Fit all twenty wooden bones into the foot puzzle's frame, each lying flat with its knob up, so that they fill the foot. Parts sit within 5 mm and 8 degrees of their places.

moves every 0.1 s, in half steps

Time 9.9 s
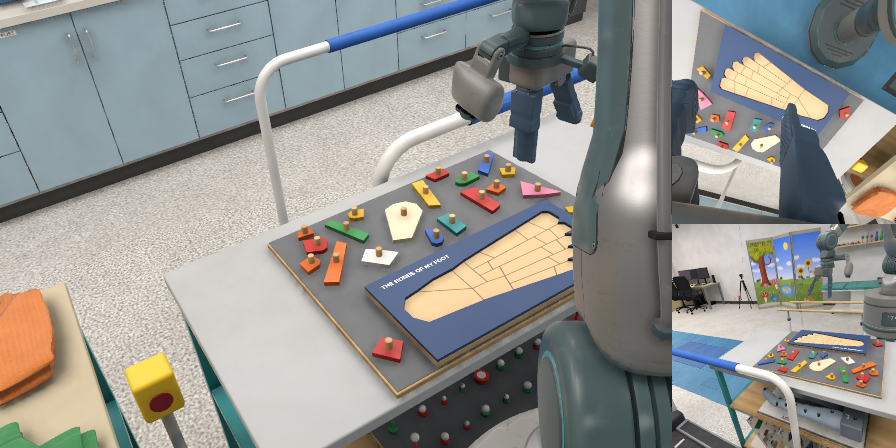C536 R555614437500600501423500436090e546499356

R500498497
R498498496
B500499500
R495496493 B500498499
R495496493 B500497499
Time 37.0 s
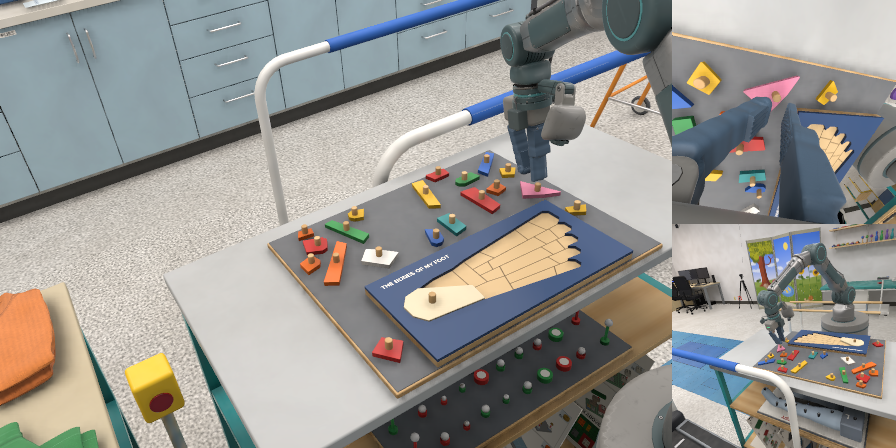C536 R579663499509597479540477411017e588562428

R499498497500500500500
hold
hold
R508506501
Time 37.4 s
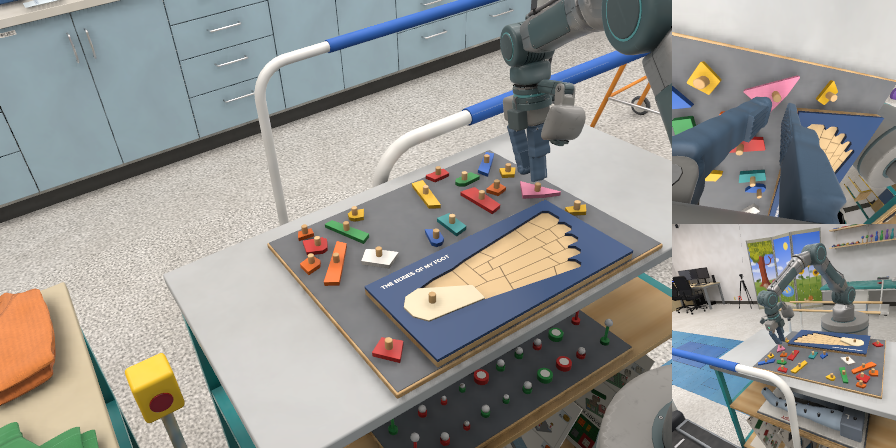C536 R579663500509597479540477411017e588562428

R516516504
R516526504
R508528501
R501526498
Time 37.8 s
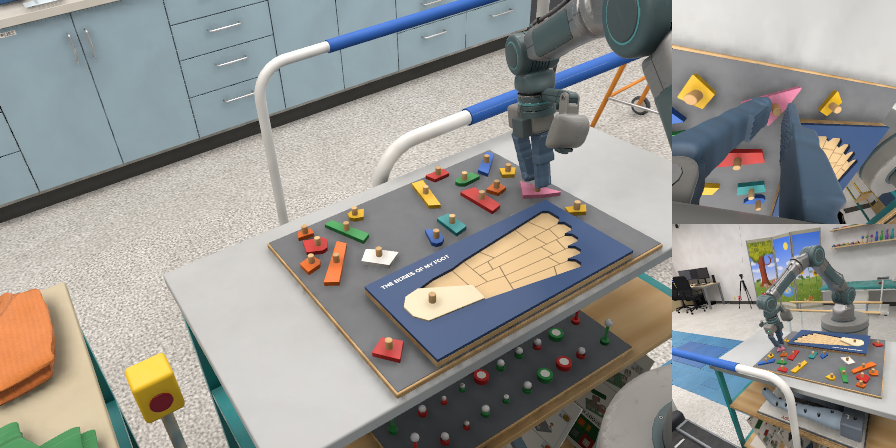C536 R582668501509597479540477411017e589564430

R501520498
R499512497
R499506497501500498492
R499502497
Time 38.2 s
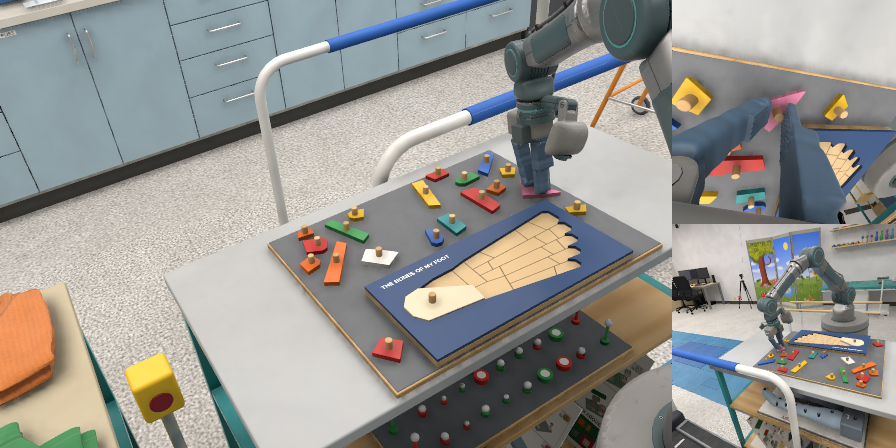C536 R582672501510597479540477411015e589565431

hold
hold
hold
R499492497
R499486497
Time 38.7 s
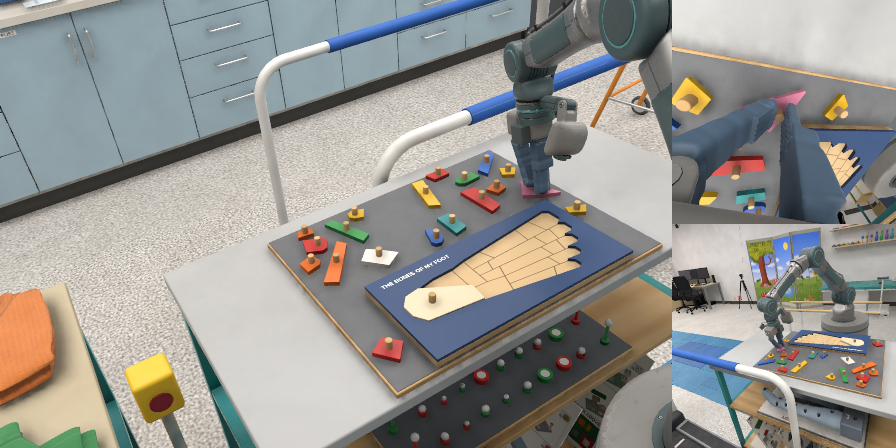C536 R582671501510597479540477411011e589565431

R499472497
R498460495500502500500
R490452486500512500500
R479454475500526500500
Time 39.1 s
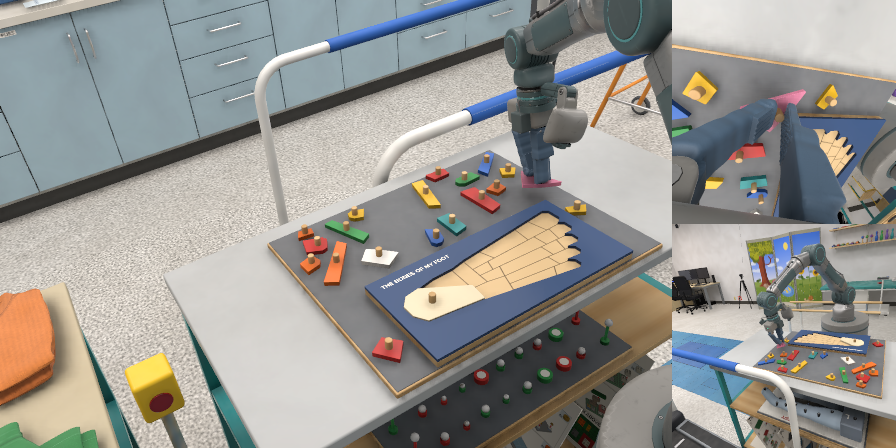C536 R581664499508597479535477409011e589562428

R460462455500548500500
R443470437500568500500
R429482420500586500500
R420490412500598502500
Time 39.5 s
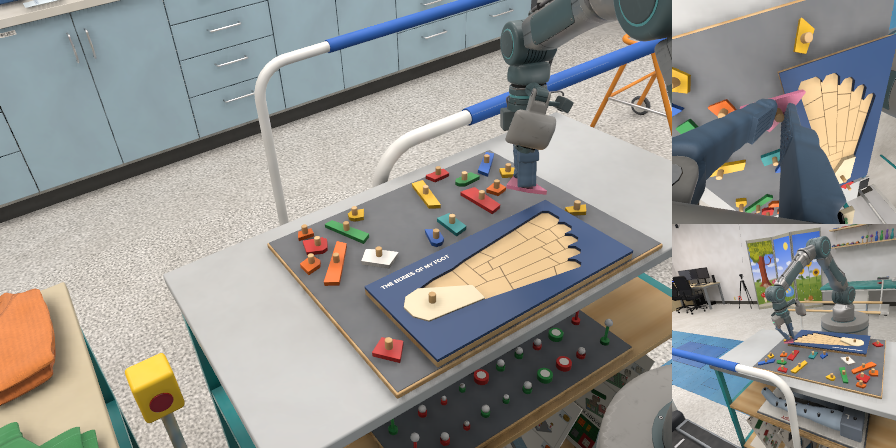C536 R569660487498597478488477403011e588555420

R416496409500604502500
R415496408501606502500
R414498409500604500500
R415498411498604501500
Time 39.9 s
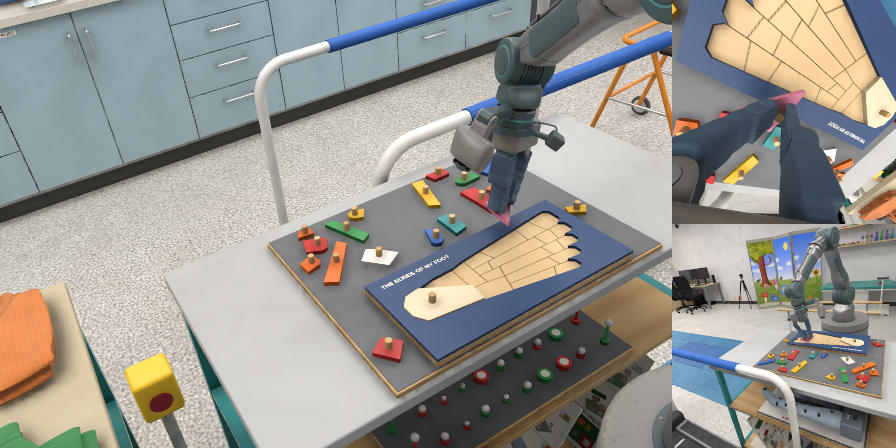C536 R552660469484598485427478436011e587545405

R417498413500604503500
R419496414501604503500
R422496415500602500500
R426498420500598500500
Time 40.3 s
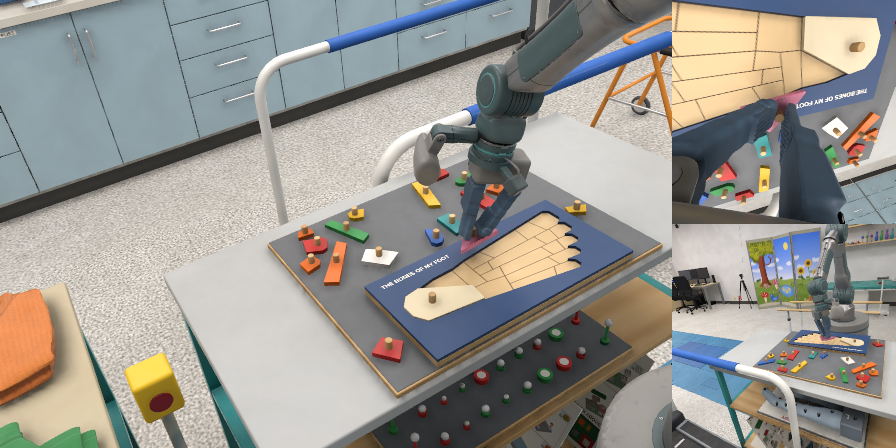C536 R536660452478598500402478500011e585538389

R436498429500588502500
R446498437500574502500
R461500455501554502500
R474508472500534500500
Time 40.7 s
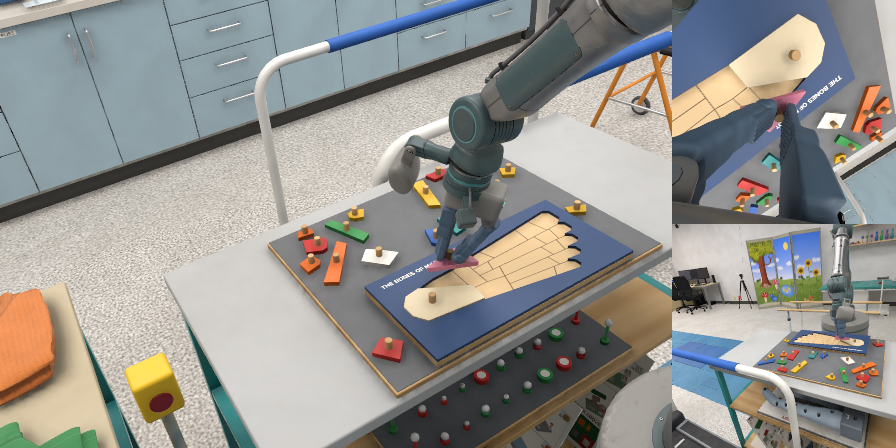C536 R526660441480597511413477544011e584535379

R490514485498518501500
R497518495
R501514497
R502510499
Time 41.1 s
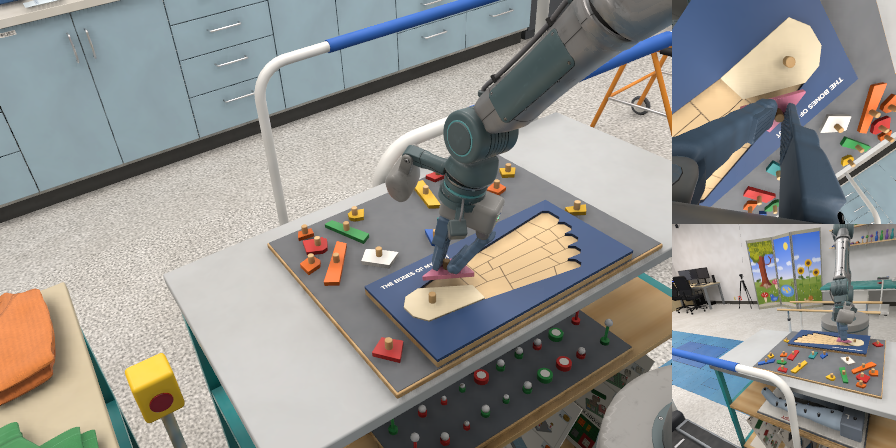C536 R525663440480597511415478549011e582536380

hold
hold
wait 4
R501504497501500502500
R499510498504500502500
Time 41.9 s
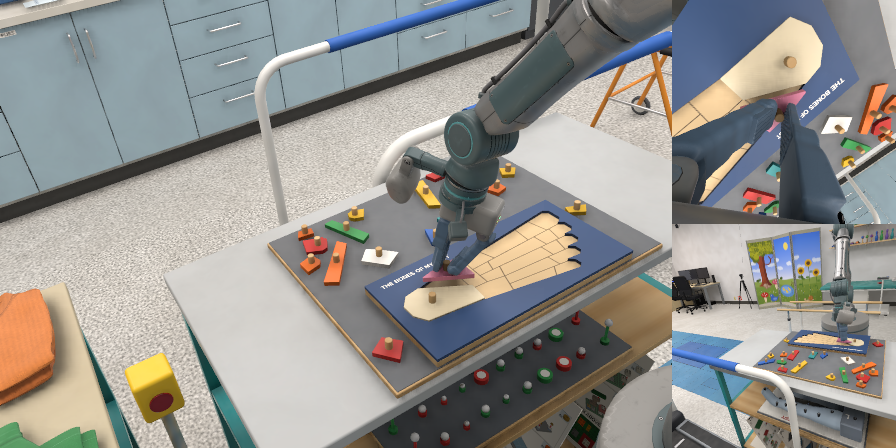C536 R525664440480597511415477548011e581536380

R501516497
R502514499
R502512499
R500508500
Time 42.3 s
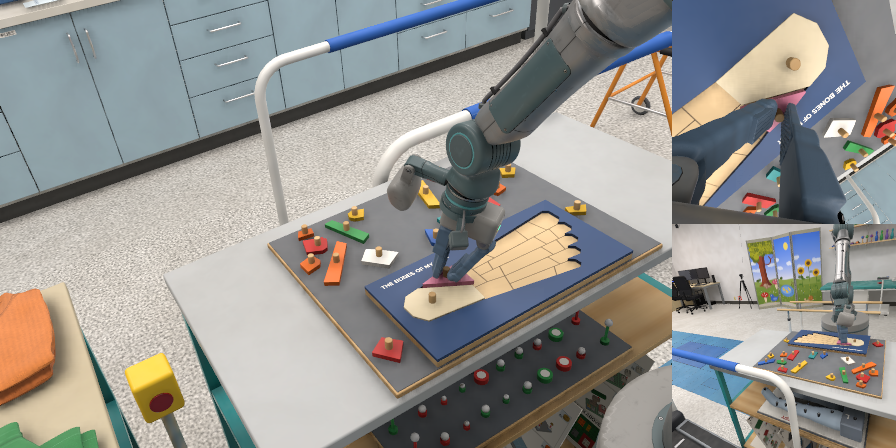C536 R525668440479597512416476548011e580537382

R498506497
R495502496
R497500495
R498500497
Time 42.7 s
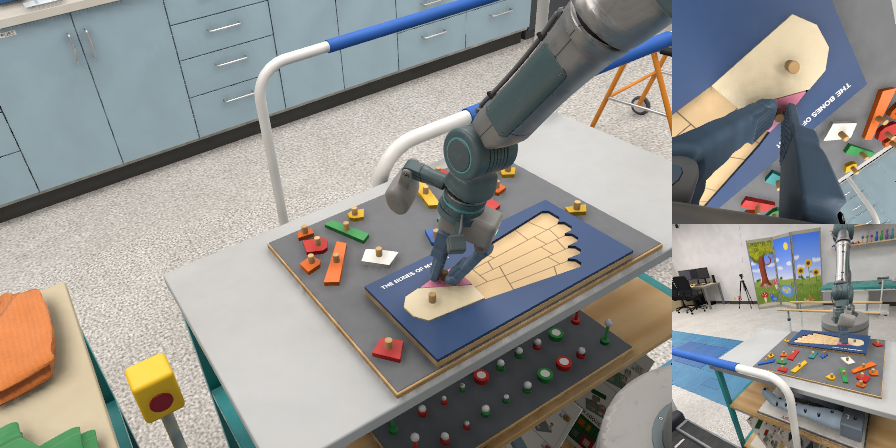C536 R524669440479597512416476548011e579537382

hold
hold
R500498500498500501506
hold
R498494501
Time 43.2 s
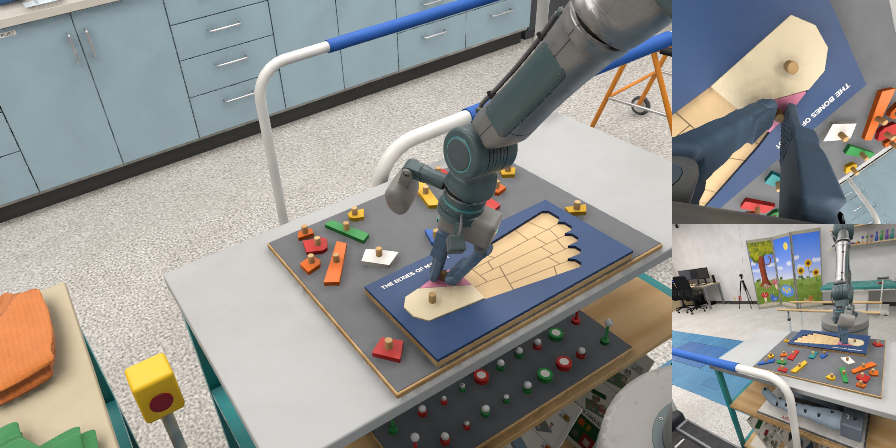C536 R524669440479597511416476548011e579537383

R497488499
R499476498
R501464502500502500500
R504460514500510500500
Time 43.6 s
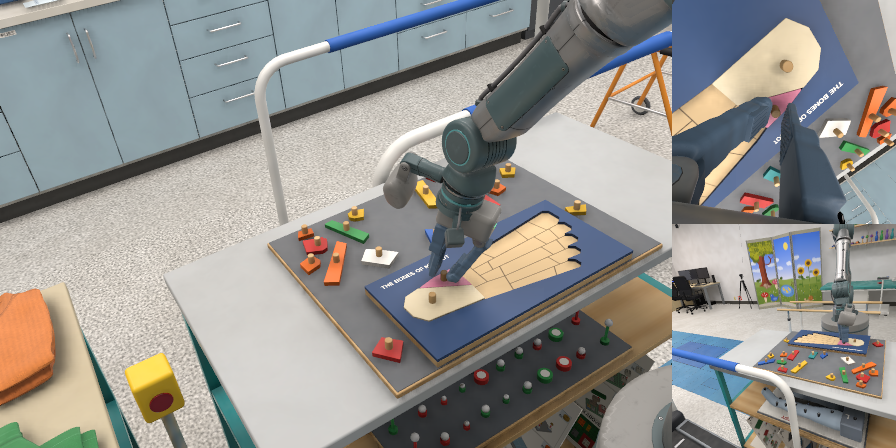C536 R523666440479597512416476548017e581536381

R508464530500520500500
R513478557500536500500
R517490578500550500500
R522498601500562500500
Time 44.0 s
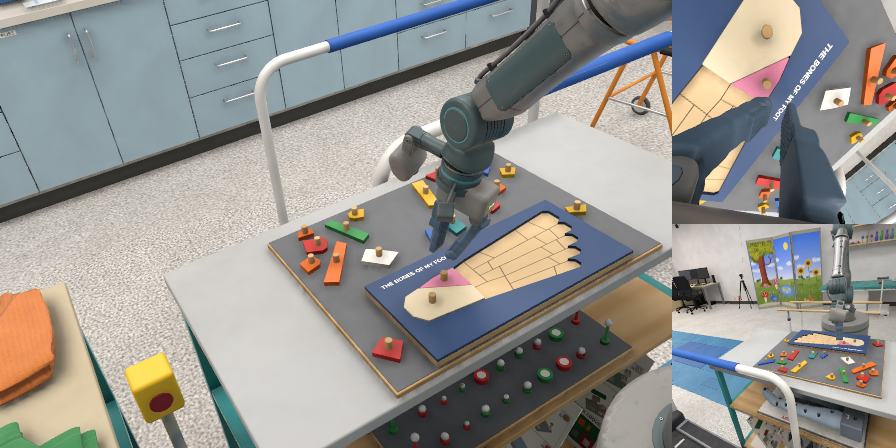C536 R525660450482597516429476566017e581537383

R525498608501570499500
R526498602503566500500
R521500584503556499500
R515506556503538499500
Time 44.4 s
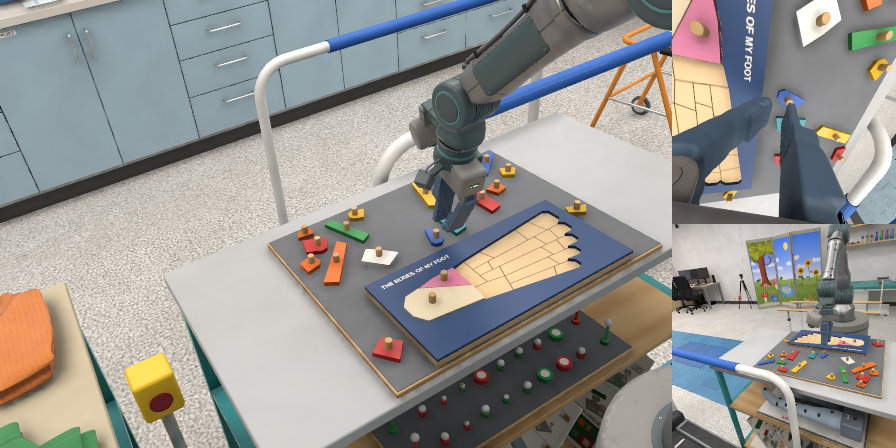C536 R529661468489597521460477589017e578541393

R508514534503522499500
R505512514502510499500
R502506502
R500500498
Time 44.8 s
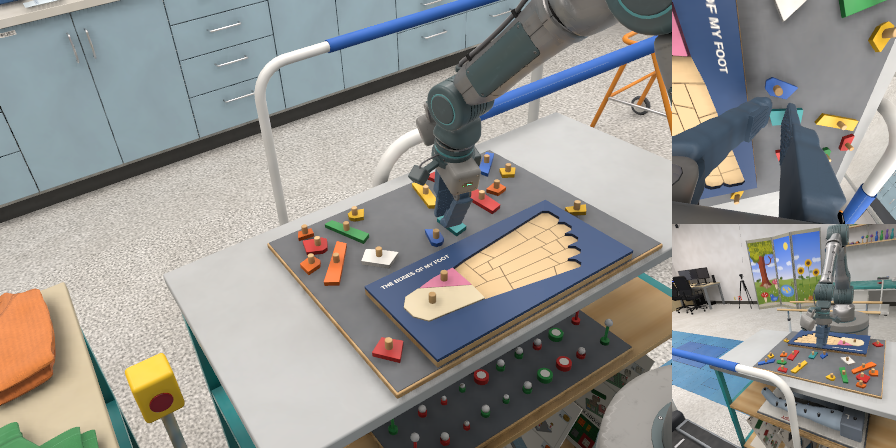C536 R531663475493597523474476593017e576543396

hold
hold
hold
R491508496
R483520494
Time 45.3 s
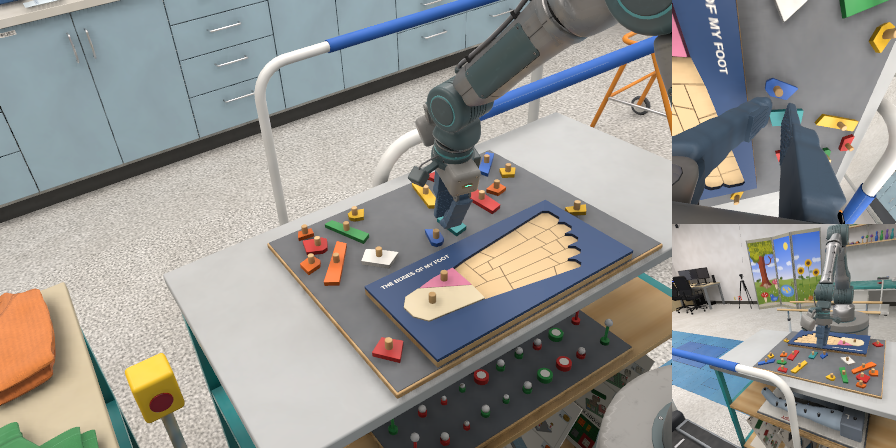C536 R530664475493597523473476593017e575543397

R483528492
R491528494
R499524496
R500522498
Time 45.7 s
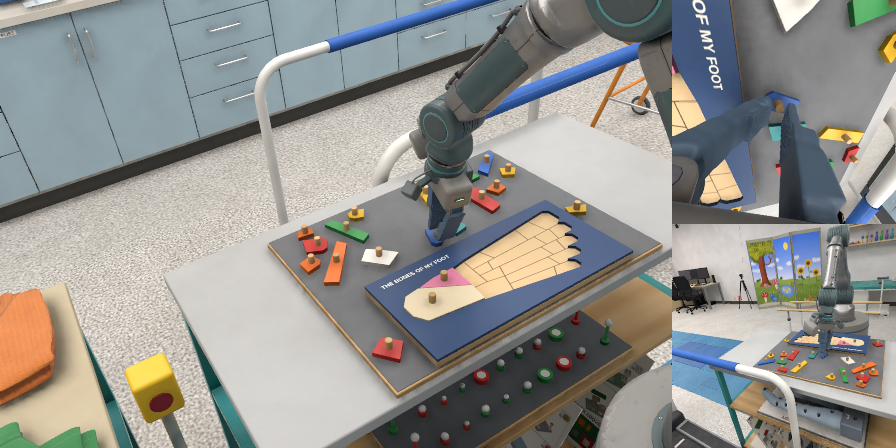C536 R528670474493597523473476593017e572545399

R502514498
R500508498500500502493
hold
hold
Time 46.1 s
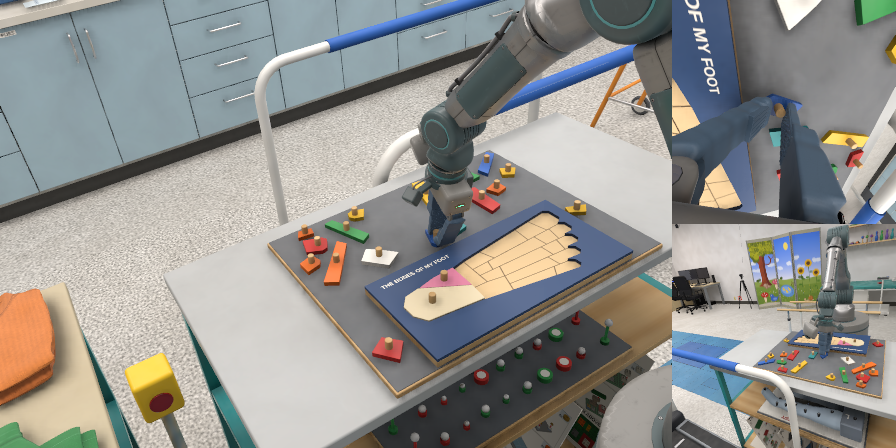C536 R528672474493597523474476593017e572546400

R502498498
R502496498500500500497
R502492498
R500484500
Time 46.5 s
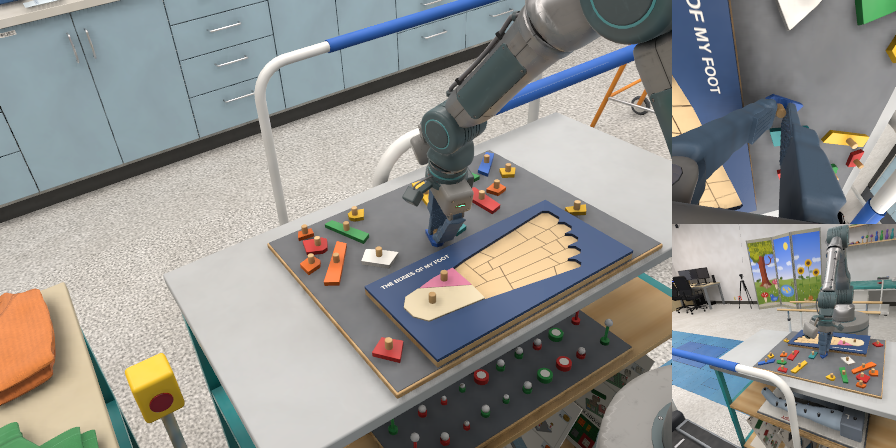C536 R528672474493597523474476593011e572546400

R500472500
R502462498500498500500
R512454492500488500500
R524454485500474500500
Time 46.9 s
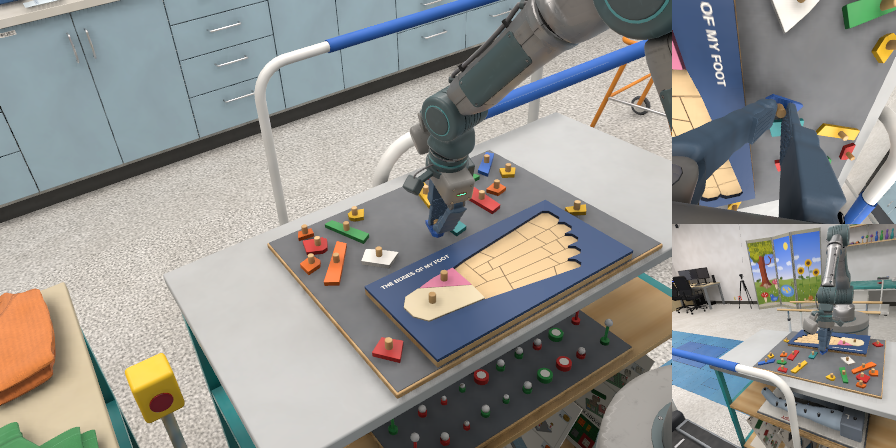C536 R528665474492597523471476593011e574544397

R544460472500452500500
R560472460500434500500
R574484450500422500500
R579492448498416499500
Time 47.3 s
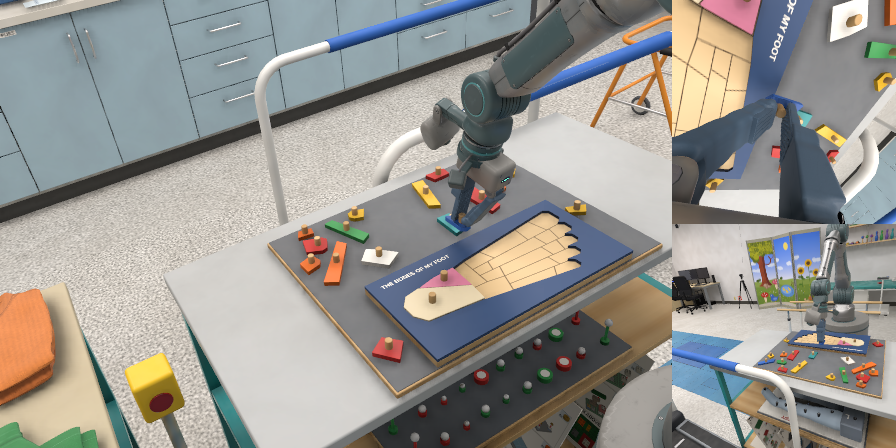C536 R539660466484597518436475573011e584538389

R584496445500410497500
R588498441500406497500
R591498435499402498500
R595498434499400498500
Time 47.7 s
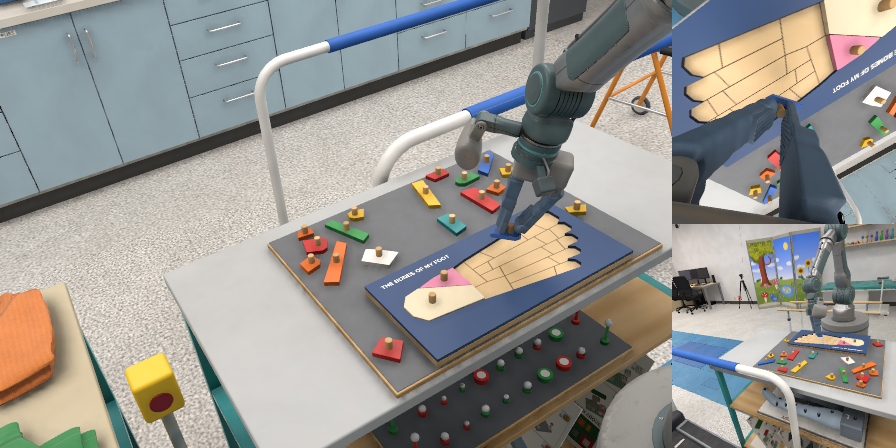C536 R556659455477597506405476520011e593535383

R589498441498406499500
R577498449498418498500
R556502463498440498500
R537508474498460498500
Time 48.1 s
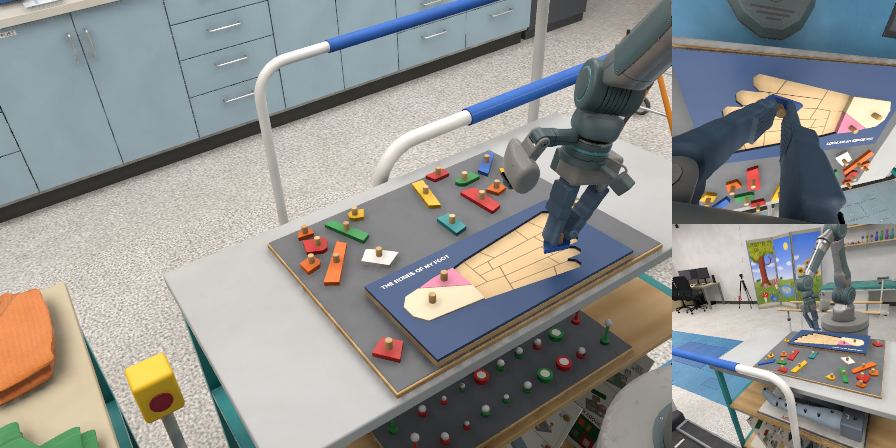C536 R572659445477597493409476467011e597534380

R521516485499480498500
R509520493499492497500
R501518496
R500510500
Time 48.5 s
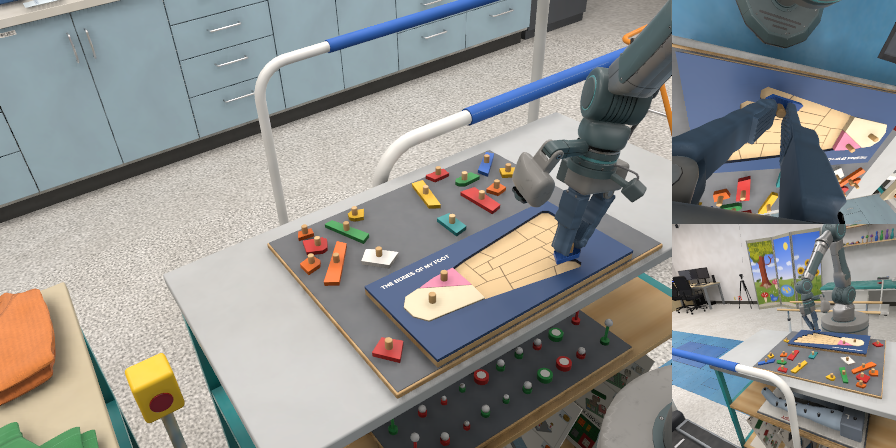C536 R574663443479597490412477458011e597535382

hold
R501500498
hold
R499498497
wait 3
R499498497
hold
hold
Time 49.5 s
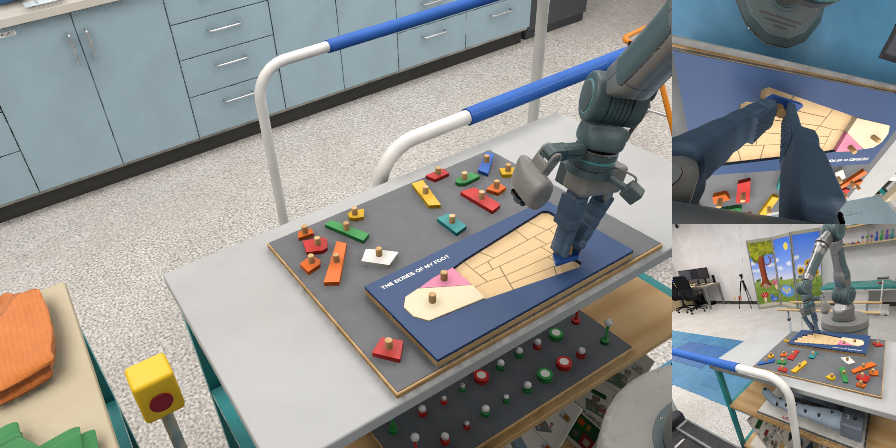C536 R574664444479597490412477458011e597535383

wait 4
R501506498502500501500
R501514496
R501518496
R501516498
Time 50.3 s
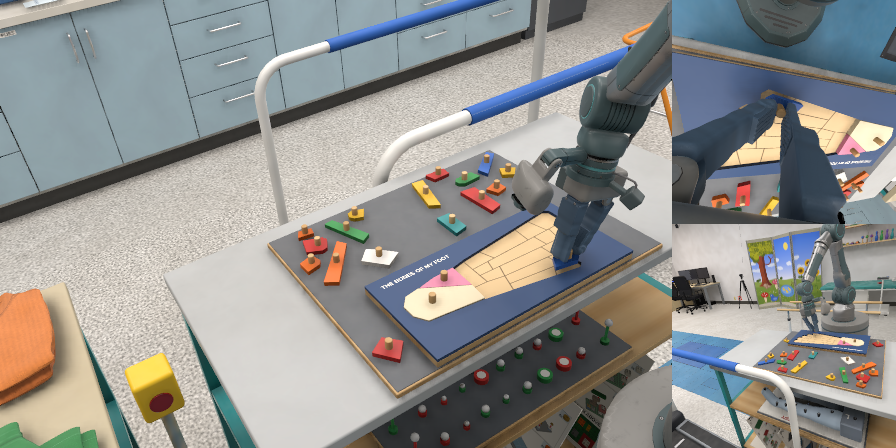C536 R574667443479597491412477458011e597535384

R501512498
R501510498
R503506497
R507504498
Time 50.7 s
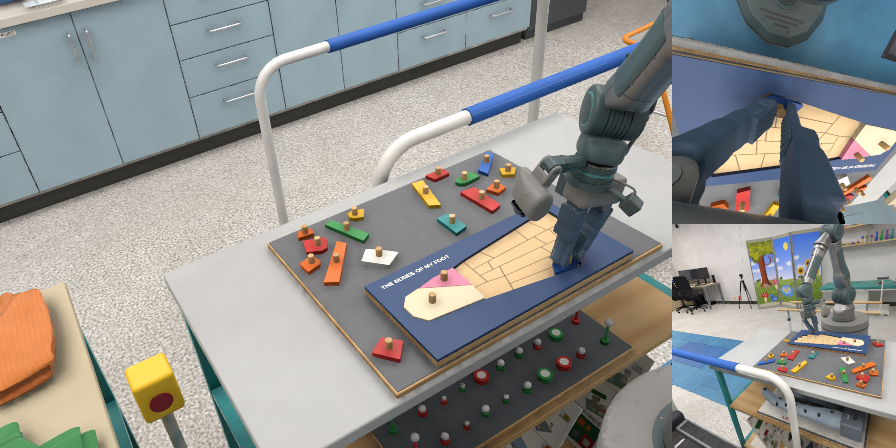C536 R574669443479597491412477458011e597536386

R507500498
hold
hold
hold
R501500498500500500506
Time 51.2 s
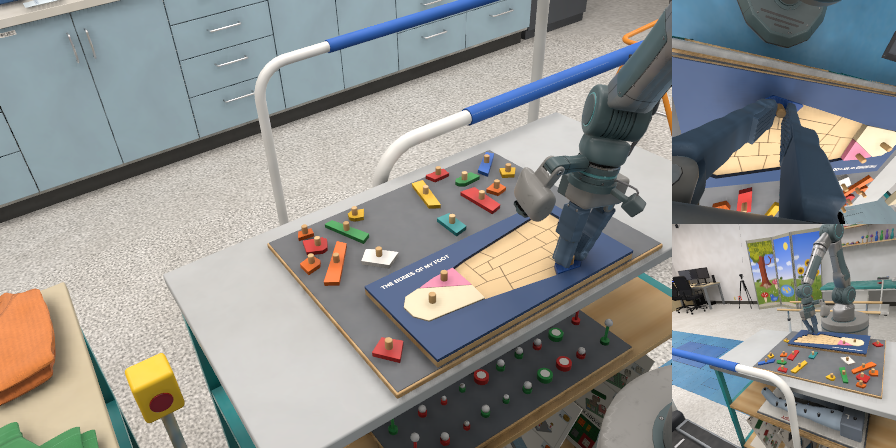C536 R575669443479597491412477458011e597536387

R501498498
R499494497
R499488497
R497476497
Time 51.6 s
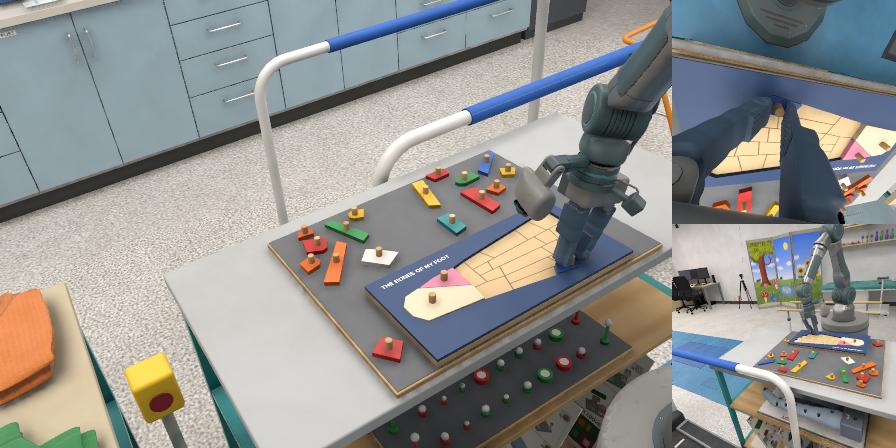C536 R575669443479597491412477458017e597536386

R497464501
R497460514
R494466532499502502500
R489478562499504502500
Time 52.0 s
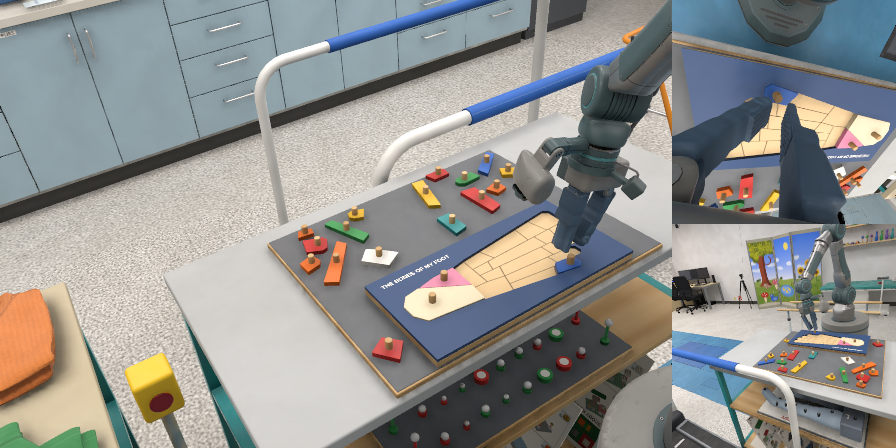C536 R575663445479597491412477458017e598535383

R485490589500506500500
R482498613500508500500
R479498624500510500500
R478498632500510500500
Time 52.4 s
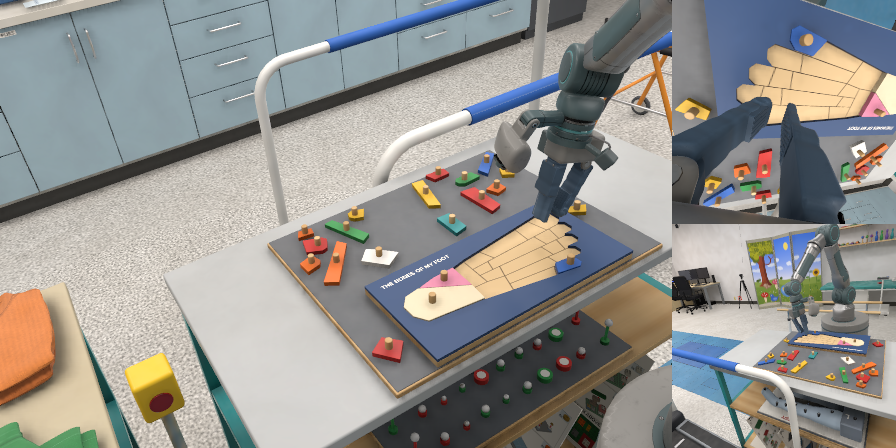C536 R571661467478597491410476464017e595541398

R477498631502510501500
R476498633502510501500
R476498633502510501500
R476498634502508501500
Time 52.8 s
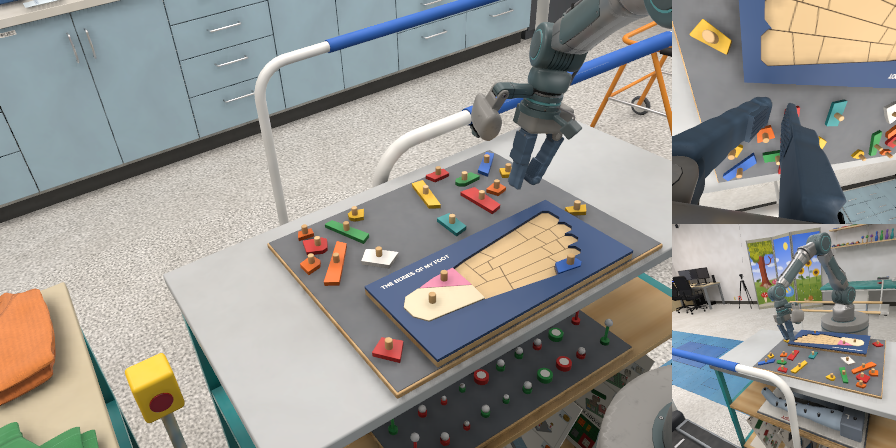C536 R566660494478597492408476470017e592552417

R478498635504508501500
R478498635504510501500
R479498631502510500500
R481498614502508500500
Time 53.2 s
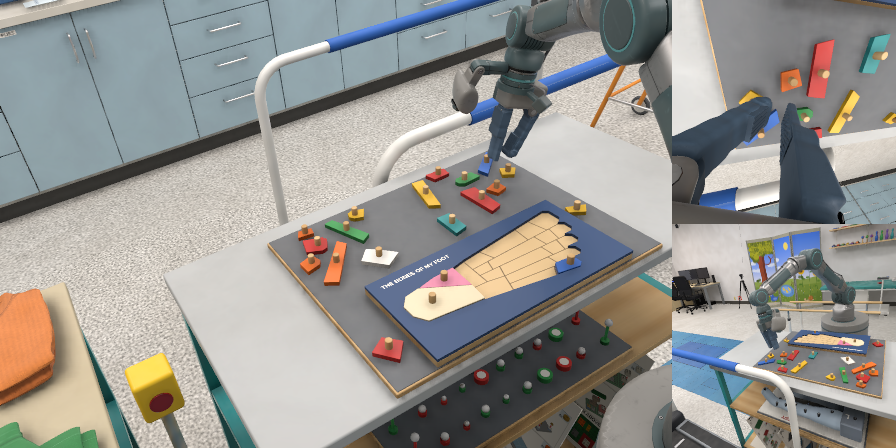C536 R562660521477597493406476475017e590570436

R482500594504508501500
R487506563
R492512537
R498512516
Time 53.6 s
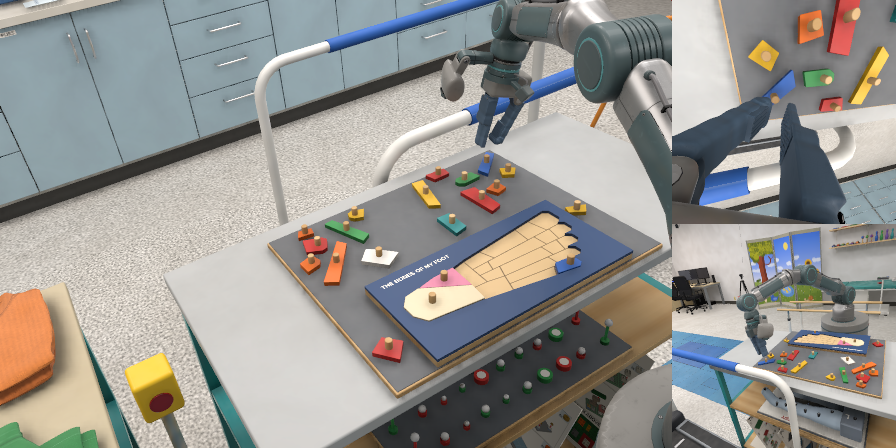C536 R560662536477597495405476478017e588586446

R499506504
hold
hold
hold
